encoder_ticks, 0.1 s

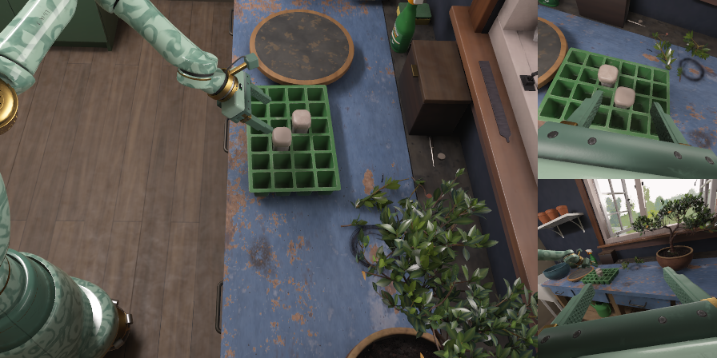R joints 43 29 -31 137 -133 59 -10, 399 3 1225, 36 93 -7, 93 -36 -2, 110. L joints 61 118 -81 110 -139 42 59, 311 708 1050, 48 51 -71, 73 -68 0, 76. Torso joints 366. Camera 810 151 1995, -34 40 -85, 71 70 4
2532,2382,1699,3609,533,2723,1933,110,2744,3393,1129,3295,464,2528,2716,76,366

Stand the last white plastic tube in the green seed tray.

2533,2382,1699,3608,532,2724,1933,110,2736,3444,1162,3345,500,2545,2688,76,366
